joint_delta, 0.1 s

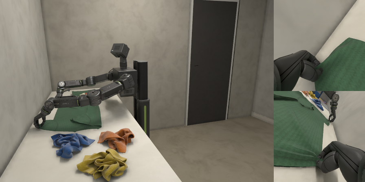R joints 69 34 -62 51 100 -73 -65, 633 -227 812, 0 0 -100, 30 95 0, 1, tips 11 39 100, 13 51 104, 3 52 104, -10 49 103, -24 50 92. L joints 73 29 -69 44 74 -50 -6, 723 249 813, 1 -1 -100, -95 31 -1, 0, tips 13 -40 100, 15 -53 105, 3 -51 104, -11 -49 102, -23 -51 92. Torso joints 625. Base. Camera 421 1654 1372, -28 -93 -24, -96 29 -2

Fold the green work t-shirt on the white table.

R500494498493497501499499t507527483i504479491m501489496r500498499l501499500 L497504499507498498504500t505477485i502522492m501509496r500502500l500502500 B500500500
